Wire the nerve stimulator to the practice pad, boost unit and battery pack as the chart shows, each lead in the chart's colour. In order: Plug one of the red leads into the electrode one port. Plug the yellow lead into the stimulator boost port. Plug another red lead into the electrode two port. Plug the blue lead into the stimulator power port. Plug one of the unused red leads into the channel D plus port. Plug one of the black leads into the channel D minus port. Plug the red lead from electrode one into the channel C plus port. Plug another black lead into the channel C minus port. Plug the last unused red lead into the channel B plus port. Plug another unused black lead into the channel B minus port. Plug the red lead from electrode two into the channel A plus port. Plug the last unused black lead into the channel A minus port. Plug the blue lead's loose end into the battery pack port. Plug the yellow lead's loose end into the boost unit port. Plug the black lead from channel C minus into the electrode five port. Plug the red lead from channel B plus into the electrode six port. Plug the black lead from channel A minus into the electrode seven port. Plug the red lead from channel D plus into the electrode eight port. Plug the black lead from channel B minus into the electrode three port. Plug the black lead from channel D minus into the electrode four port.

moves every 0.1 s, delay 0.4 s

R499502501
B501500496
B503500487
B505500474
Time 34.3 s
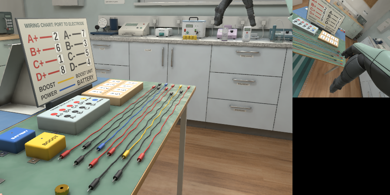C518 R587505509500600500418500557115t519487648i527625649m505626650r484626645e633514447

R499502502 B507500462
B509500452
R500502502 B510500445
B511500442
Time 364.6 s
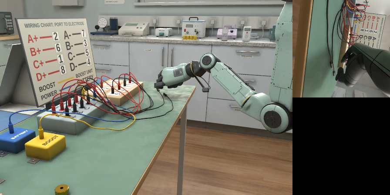C518 R523583544473556578405496470009t522537628i524577631m508552589r487549579e613578444

R500501500
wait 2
R501506502
R501510504500499499500
R501511503
R501510501
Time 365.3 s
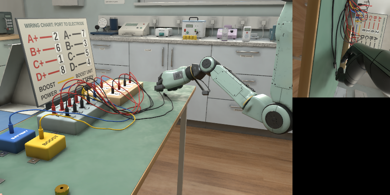C518 R523583544473556578405496470008t522537628i524576631m508552589r487549579e613578444

R503508500
R506503501
R509501502
R510501503
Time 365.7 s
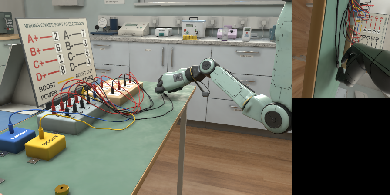C518 R524587545473556578405497469008t522537628i524576631m508552589r487549579e613578444

R509501503
R507501502
R502503500
R499504499
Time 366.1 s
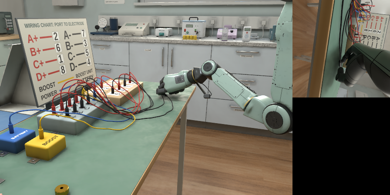C518 R527588546472556578405497469008t522537628i524576631m508552589r487549579e613578443

R498506499
R499507499
hold
hold
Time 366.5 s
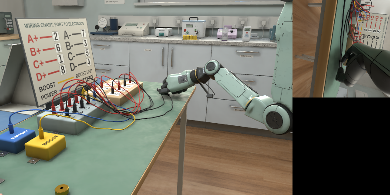C518 R528589547473556578405497469008t522537628i524576631m508552589r487549579e613578442

Rt501502500i500497500
Rt501504500i501495500
R500505500
R500506500i501495500
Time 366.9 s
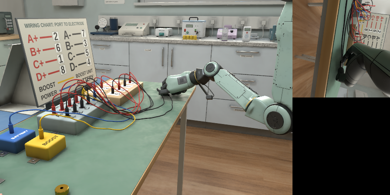C518 R528589546472556578405497469008t521537628i524575630m508552589r487549579e614578442

Ri500495500
Rt500502501i500495500
Rt500503501i501494500
Rt500503500
Rt500504500i501494499
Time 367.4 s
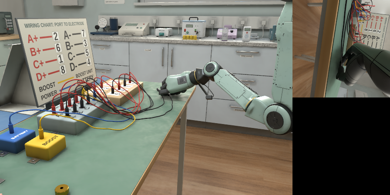C518 R528589546472556578405496469002t522541628i524573631m508552589r487549579e614578442

Rt501502499i501496498
Rt501508495i502490494m500500497r500500498
Rt502514492i503484491m500500496r500500496
Rt503515491i504483490m500500496
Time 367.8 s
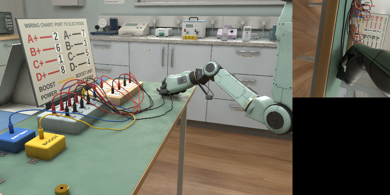C518 R528589546472556578405496469000t522543629i524571632m508552589r487549579e614578442

Rm500500496r500500497
Rm500500496r500500497
Rm500500496r500500497
Rm500500496r500501497
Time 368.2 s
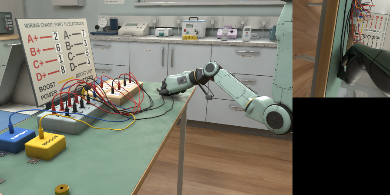C518 R528589546472556578405496469000t522545628i524570630m508552586r487549576e613578442

Rm500500496r500501497
hold
Rt503515491m500501497r500501497
hold
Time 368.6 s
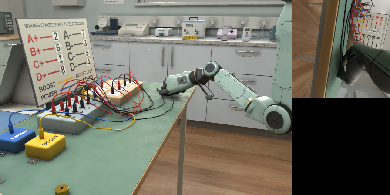C518 R528589547472556578405496469000t522545628i524570630m508552580r487549572e613578442

hold
R501505499i503483491m500501499r500501499
R501503499
R501502499
R501501498
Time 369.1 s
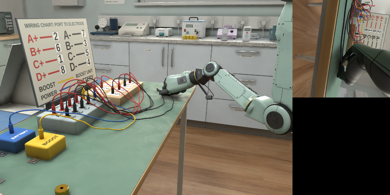C518 R528589547472556578405496469000t522545628i524570630m508553576r487551568e613578442

R502491496
R501479494500500499500
R493463495498501500500t503514493i497485492
R485453498494503501500t503512494i496487493r500501499
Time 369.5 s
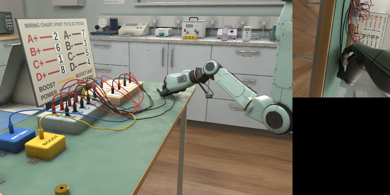C518 R528588547473556578405496470000t522545628i531569631m508554575r487551568e613578443

R478453502488506503500t503513493i497486492
R473457504483509504500t503511494i499487493
R469461506481510505500i501488493
R466466507481511505500t503513492i503487492
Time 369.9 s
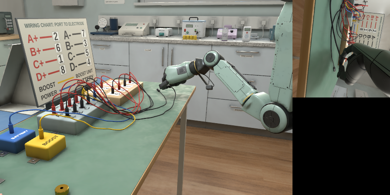C518 R524570545475561575404493473000t521545629i527569631m508554575r487552567e610578449

R464472508480511505500t502515491i503485491
R464478508478512506500t503517490i503483490
R465484509476513506500
R464490509475513506500
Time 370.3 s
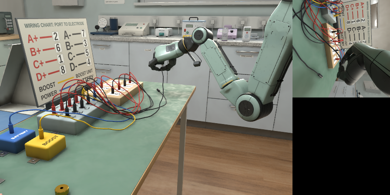C518 R512556546480577561402483490000t522544629i525568631m508554575r487552567e593575470

R463495509475513507500t503517490
R463499509476513507500
R463501510476514507500
R462504510476514507500
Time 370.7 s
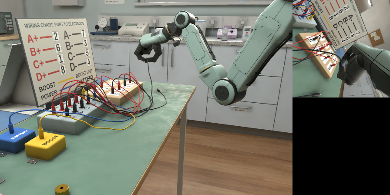C518 R494549550483594530405476520000t521544629i524568631m508554575r487552567e576565485

R460508510476513507500
R459512510476514507500
R459517510476514507500
R463524510477514508500
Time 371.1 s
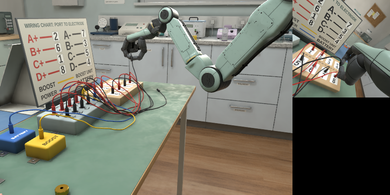C518 R479550552478598501413480544000t521544629i524568631m508554575r487552567e566556494

R468531508479513507500
R477540505487508505500
R485543503496504503500
R494538500t502517490i504483489
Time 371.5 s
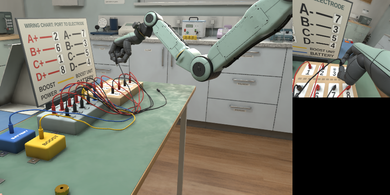C518 R460558555466588468427497568000t521544629i524568631m508554575r487552567e559548500

R499527499501501501500
R501515500t502516490
Rt501512493i503487492
Rt500508496i502491495m500500499
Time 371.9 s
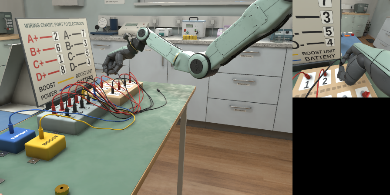C518 R454572556462584462430501572000t520544629i524569631m508554575r487552567e559547500

Rt500507496
hold
Rm500500501
hold
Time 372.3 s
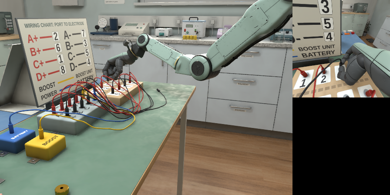C518 R454575556461584463431500572000t520544629i525568631m508554575r487552567e559548499

hold
R500501499499500499500
R500501499498500498500
R499502499499500498500
R499504500
R500505500
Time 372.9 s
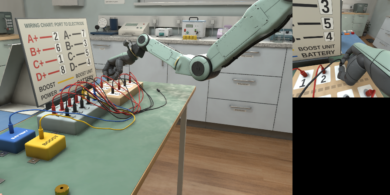C518 R454575556462584462431501572000t519544629i525568631m508554576r487552567e559548499

R500505499
R500506499
R500507499
Rt501510495i501491495
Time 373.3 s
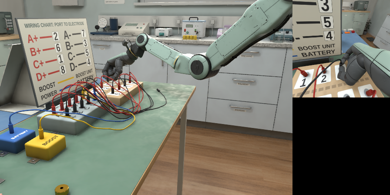C518 R454577556463585461431503572000t519544629i525568631m508554576r487552567e559547499

Rt502512494i502489494
R500505499t502514493i503488493
Rt502515492i503486492
Rt502517491i502485492
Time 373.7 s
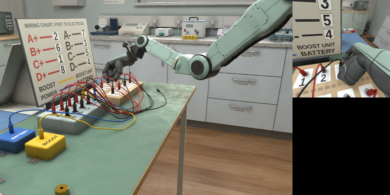C518 R454578556463585462431502572000t519543628i525568630m508554576r487552567e559548499

Rt503517490
Ri501485491
Ri503484491
Rt502510495i502491496
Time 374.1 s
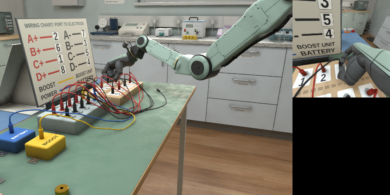C518 R454578556463584462431502572000t518544629i527567630m508554576r487552567e559548499

Rt500501500i500499500
R500502499t499499500i499501500
R500501499
R500499499t500498500i499502500
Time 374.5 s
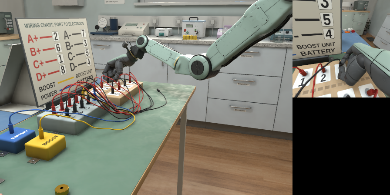C518 R454578556463585462431502572000t519543629i526567630m508554576r487552567e559548499

R500498499501500500500t500498500
R500498499503500500500t500495500i499505500m500500501r500500501
R499498499503500499500t502495500i499506500m500499506r500498505
R499498498502500499500t503497500m500499507r500496508
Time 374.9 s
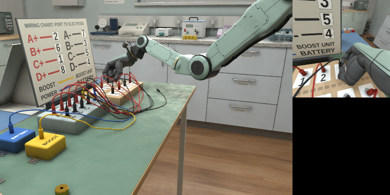C518 R454578556463585461431503572000t518542629i525568630m508554576r487552567e559548499

R498498498502500500500t503499500m500500507r500497508
R498500497t502500500m500500507r500499506
Rm500499506r500500504
R499501498m500500503r500500503
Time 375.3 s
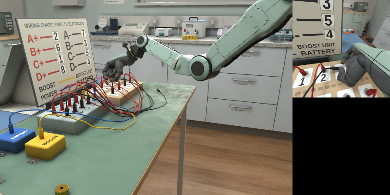C518 R454577556464586464431501572007t519538629i524574630m508553579r487551570e559548498

Rm500500502
hold
hold
hold
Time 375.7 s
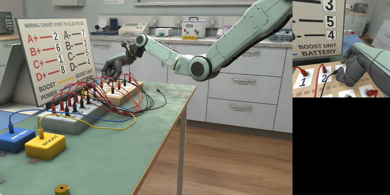C518 R453576555464586465431500572008t522537629i524575631m508553588r487549579e558549498

hold
Rt500503500i500497500
R500501500t501505500i501495500
Rt500504500
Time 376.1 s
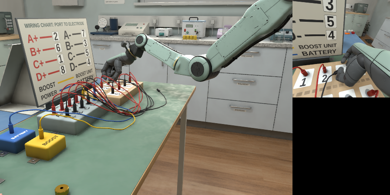C518 R453576555464586465431500572007t522537629i524575631m508553589r487549579e558549497

Rt500503500i501495500
Rt500502500i500495500
Rt500503500i500495500
Rt500504500i500495500
Rt500504500i501496500
Rt500504500
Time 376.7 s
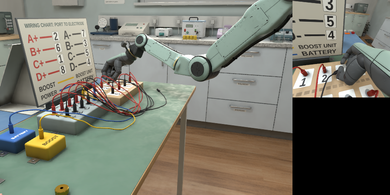C518 R453576555464586465431500572000t522542629i525568631m508553589r487549579e558549498

Rt500505500
R500502500t500503498i500496498
Rt501505496i501493496m500500496r500500496
R500502500t500502498i500497498
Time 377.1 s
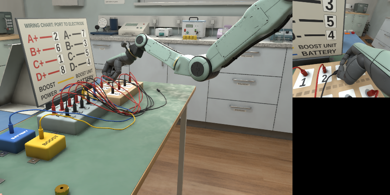C518 R453576555464586465431500572000t522547629i525563631m508553589r487549579e558549498

R500503500m500500496
R500504499m500500496r500500497
R500503499t501501499r500501497
R500502499
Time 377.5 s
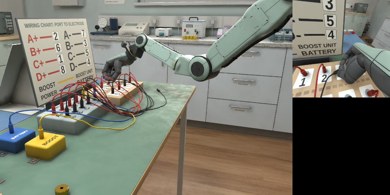C518 R453577555464586465431500572000t522548628i525562630m508553586r487549576e558549498

hold
R500502500t500502499
Ri500499499
R500503500
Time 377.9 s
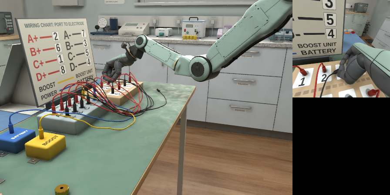C518 R453578555464586465431500572000t522547628i525562630m508553582r487550573e559549497

R501505499
R501507499
R500508499
R500510499t501506497i502494497r500500501
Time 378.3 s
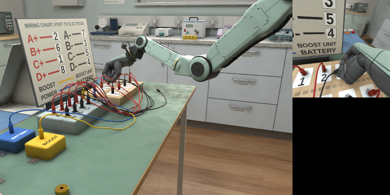C518 R453578555464586465431500572000t522547628i525563630m508553582r487550573e559549497

R500511498t502512494i503488493m500500499r500500499
R500511498t502514492i503485490m500500497r500501498
Rt502510494i503489493m500500496r500501497
Rt501506497i502494496r500501497
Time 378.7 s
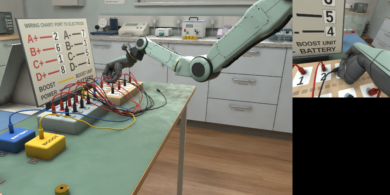C518 R454580556463586466431499572000t523549627i526563630m508553582r487550573e559549497

Rt500501499i501499499m500500497r500501497
Rt500497501i501502501m500500497r500501497
Rm500501499r500500499
Rt500501499i501497498m500500503r500499503
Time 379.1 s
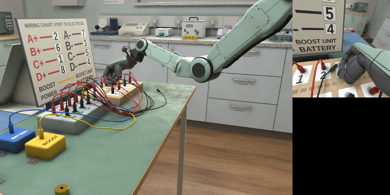C518 R454582555463586465431500572000t522549626i525562629m508553578r487551570e559550497

Rt500507497i501492495
R500495499t500505498i500494496m500499504r500499504
R500483499t500497501i499503500m500499506r500500504
R499476499505497498500t500489503i498512502m499499509r500498508
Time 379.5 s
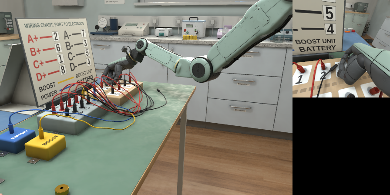C518 R454582555464586465431500572000t523548625i527563629m508553578r487551569e559550497

R498476497512493496500t500487503i499514502m499500508r500499506
R497481495517489494500t500491502i498510502r500499505
R498487494521487492500i498504500
R498490494523486492500
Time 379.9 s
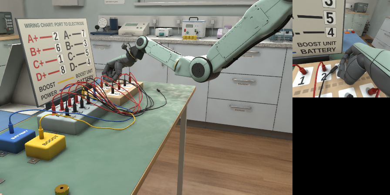C518 R454576555465588467430499571000t523545627i526567629m508552585r487549575e558549497

R498492494523486492500
R497491494523486492500t500501500
R497490493523486492500
R498491491523486492500
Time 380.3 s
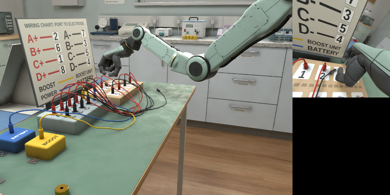C518 R453569554478597491417487555009t523536629i524576630m508552590r487548580e555548494

R498493491523486492500
R498497492523486492500
R499501493523486492500
R500504493523486492500
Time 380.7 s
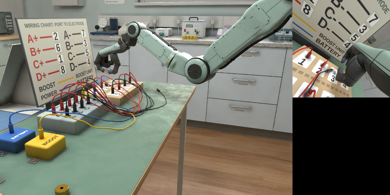C518 R453564552489596526405482526008t523537629i524576630m508552590r487548580e553550489

R499506493523486493500
R499511494521488494500
R500518495517490494500
R500522497510494496500
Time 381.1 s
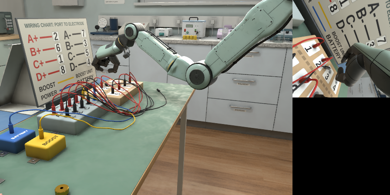C518 R452564551491584553401488503008t523537629i524576630m508552590r487548580e554554483

R500523498
R500517499
R500507499
hold
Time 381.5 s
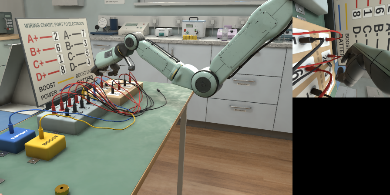C518 R452571550488569571401497486008t523537629i524576630m508552590r487548580e559559477

hold
R500501500
hold
hold
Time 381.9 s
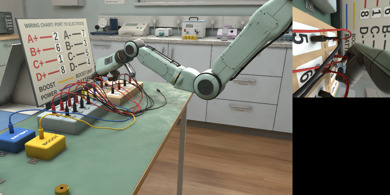C518 R452574550488570571401497486008t523537629i524576630m508552590r487548580e560560476

R500507499
R500512499501499501500
R500514500
R500512500500500500500
R500510499
R500508499i500499500
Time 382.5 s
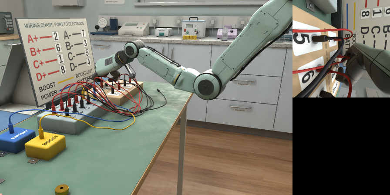C518 R452577550487569571401496485008t523537629i524576630m508552590r487548580e561561476

hold
Rt501499500
Rt501502499i501497499m500500498r500500498
Rt501505498i501494498m500500496r500500496
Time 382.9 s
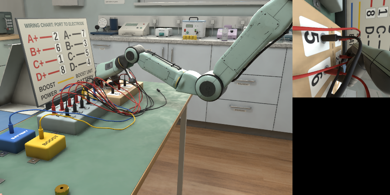C518 R452580550487569571401496485008t522537628i524576630m508552590r487548580e561561476

Rt501508498i501492497
R500505500t502512496i502488495m501500496r500500496
Rt502513494i503487494m501500496r500500497
Rt501512495m500500496r500500497
Rt501513494i502487494m500500496r500501497
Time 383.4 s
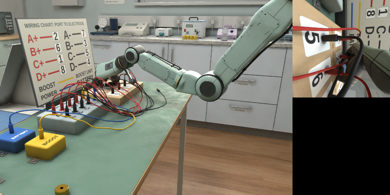C518 R452580550487569571401496485000t523543626i524571628m508552586r487549576e561561476

R501506499t501513494i501486494m500500496r500501497
Ri501485493m500500496r500501497
Rt502514493i503485493m500501497r500501497
hold
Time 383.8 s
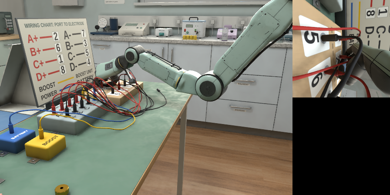C518 R452580550486569571401496485000t523545627i525571629m508552580r487549572e561561476

hold
Rt502515492i502484491m500501499r500501499
hold
hold
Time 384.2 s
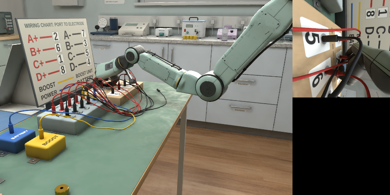C518 R452579550486569571401496485000t523545627i526570630m508553577r487550569e561561476

hold
R501505500
R501503500
R501501500
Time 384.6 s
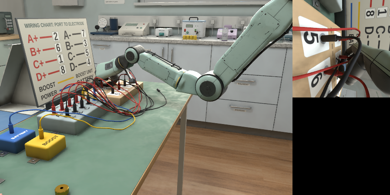C518 R452579550486569571401496485000t523545627i526570630m508554576r487551568e561561476

R501498500
R501491500
R500484500t501512494i501487493m500500499r500501499
R500481501496502501500t501507497i500491496
R500482502490505503500t500506497i499492496
